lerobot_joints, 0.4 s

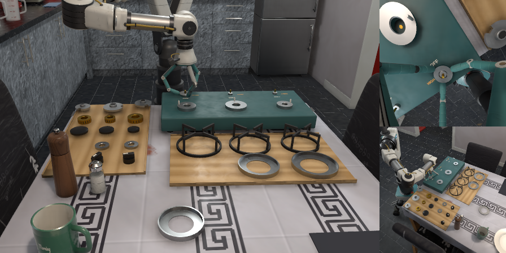R joints 78 55 -90 119 -104 83 75, 396 -166 41, 0 0 -100, -99 17 0, 41, tips 0 -27 167, 23 13 167, -24 14 168. Torso joints 321. Base. Camera 1468 -867 549, -75 50 -44, 56 83 1
{"j1.pos": 77.8, "j2.pos": 54.6, "j3.pos": -90.3, "j4.pos": 119.0, "j5.pos": -104.4, "j6.pos": 83.1, "j7.pos": 75.0, "grip.pos": 24, "thumb_x.pos": 0.0, "thumb_y.pos": -26.6, "thumb_z.pos": 166.6, "index_x.pos": 23.3, "index_y.pos": 13.3, "index_z.pos": 167.4, "middle_x.pos": -23.7, "middle_y.pos": 14.1, "middle_z.pos": 167.5, "t1.pos": 320.7, "forward.pos": 0.0, "left.pos": 0.0, "turn_left.pos": 0.0}

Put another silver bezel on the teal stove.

{"j1.pos": 81.5, "j2.pos": 61.3, "j3.pos": -87.4, "j4.pos": 118.5, "j5.pos": -98.9, "j6.pos": 86.2, "j7.pos": 65.5, "grip.pos": 27, "thumb_x.pos": 0.0, "thumb_y.pos": -30.5, "thumb_z.pos": 167.7, "index_x.pos": 26.3, "index_y.pos": 14.3, "index_z.pos": 167.4, "middle_x.pos": -26.2, "middle_y.pos": 15.3, "middle_z.pos": 167.5, "t1.pos": 320.8, "forward.pos": 0.0, "left.pos": 0.0, "turn_left.pos": 0.0}
